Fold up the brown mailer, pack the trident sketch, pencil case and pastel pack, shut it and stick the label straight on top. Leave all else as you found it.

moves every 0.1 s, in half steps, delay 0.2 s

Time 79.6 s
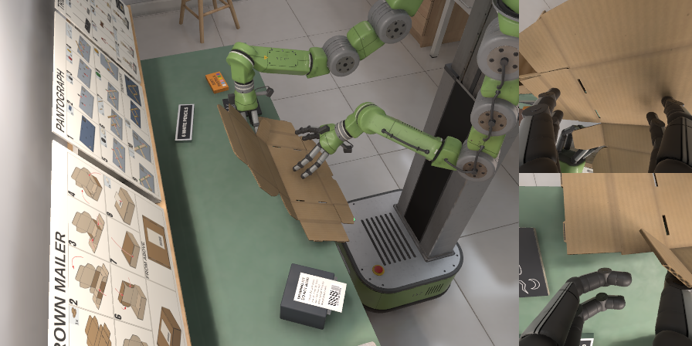C550 R486771527503599488524488404060t518521614i518597634m482604628r482517619e557719551 L530773501427568499496495400122t518564649i518427647m482427647r482573647e640739462

Ri500507495 Lt501508499
Lt501510498
R496508499500498503500 L497514500t501510497
R483520496i500506494 L494518500507506501500t501510497
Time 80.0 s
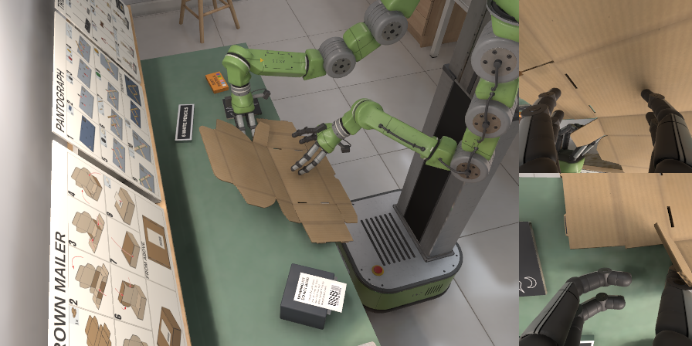C550 R485772527504599488524487404060t518521614i518597634m482604628r482517619e557719551 L528773501426568503494498400121t518564650i518427647m482427647r482573647e641738462

R483518496500498503500 L493518499t501511496
Ri500507494 L495516496t501510497
R508496499501500498500i500509492 L503496497500500500500t502506498
hold
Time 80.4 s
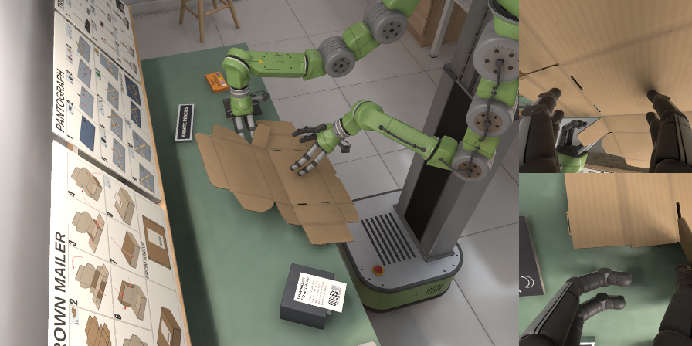C550 R482775526502599489525489404062t518521614i518599631m482604628r482517619e556719550 L527774501426567505492499400126t518576645i518427647m482427647r482573647e641738462

Ri500508493 Lt501498500
Ri500505495 Lt499496501
Ri500503497 Lt499496502
Ri500500501 L502500501
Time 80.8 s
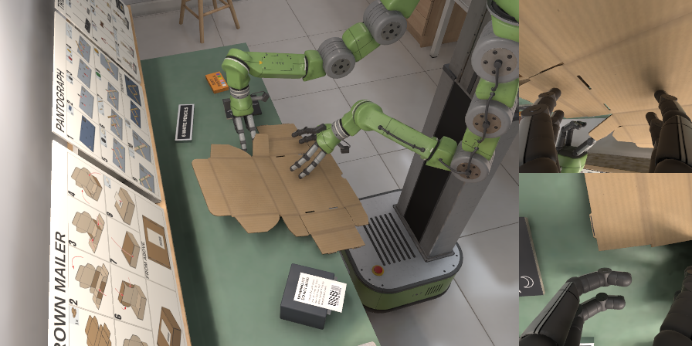C550 R483774526503599489525489404070t518521614i518607624m482604628r482517619e556719550 L527773501426567504493499400126t520576645i518427647m482427647r482573647e641738462

Ri500496504
Ri500495505
Ri500497503
Ri500501499
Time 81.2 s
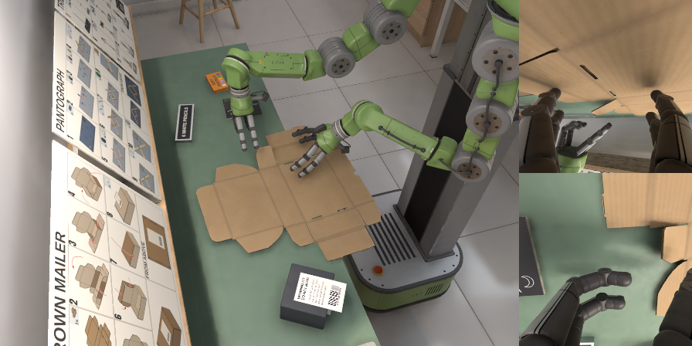C550 R483774526503599489525489404068t518521614i518605627m482604628r482517619e556719550 L527774501426567505493499400126t519573647i518427647m482427647r482573647e641738462

R496494507500500503500 L501494493500496500500
R482484530505500504500 L495484472500488500500
R470476551509500508500 L489480451502480501500
R463472558511498509500 L485490432502472501500
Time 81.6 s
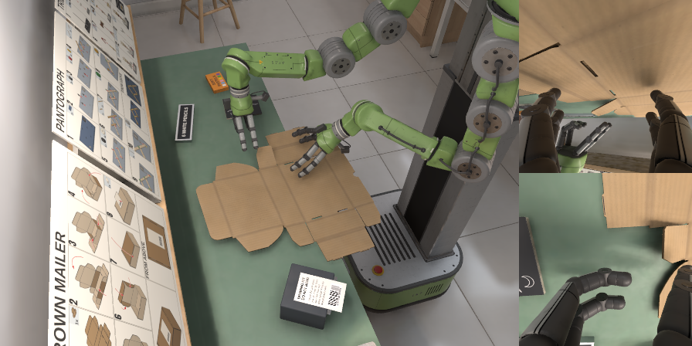C550 R482773529502600490525490404066t518521614i518603629m482604628r482517619e556719551 L527772499426567502496499400126t519573647i518427647m482427647r482573647e641738462

R464474561512498508500 L483506425502468501500
R464472561512498508500 L484516436502472501500
R465470559511500509500 L489524454502480501500
R465472557511500509500 L495530478
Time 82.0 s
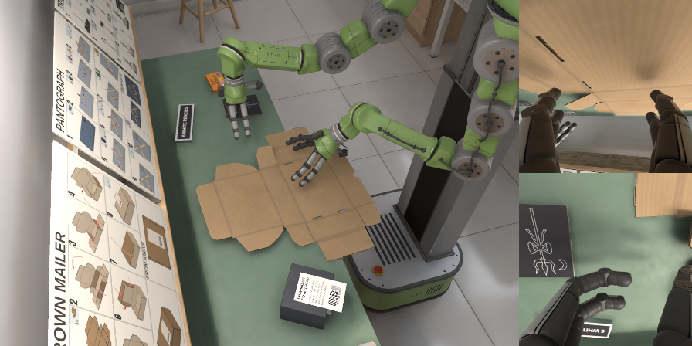C550 R473767541496600498527499404066t518521614i518603629m482604628r482517619e552715554 L523773485427567489515501401126t519573647i518427647m482427647r482573647e641738463

R470474551510498506500 L495530496
R484486528507498504500 L487520512t500499500
R495494509503500503500 L476516519500504497500
R498502499 L468516525t501495502i500501500
